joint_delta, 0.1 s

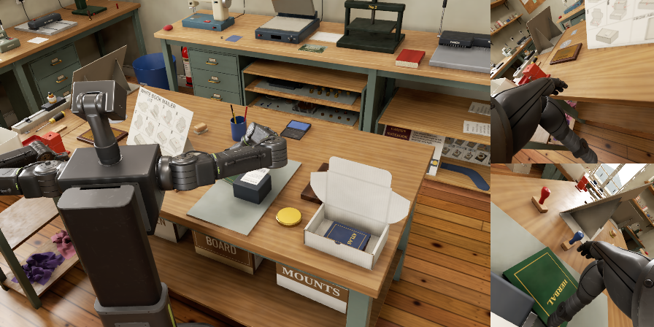R joints 75 67 -92 84 119 -48 -60, 525 -332 73, 1 1 -100, 50 87 2, 81, tips 13 -25 95, 17 103 95, 3 104 96, -10 104 93, -24 100 76. L joints 81 93 -96 125 58 -47 60, 437 362 129, 1 -19 -98, -98 -20 2, 81, tips 13 25 95, 17 -103 96, 3 -104 96, -11 -105 93, -24 -100 76. Torso joints 773. Base. Camera -990 -468 1155, 81 6 -58, 2 -100 -7

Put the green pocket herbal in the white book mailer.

R489508491510484541539500t500500500i500500501m500500500r500500500l500501499 Lt500500500i500499499m500499499l500499499 B500500500
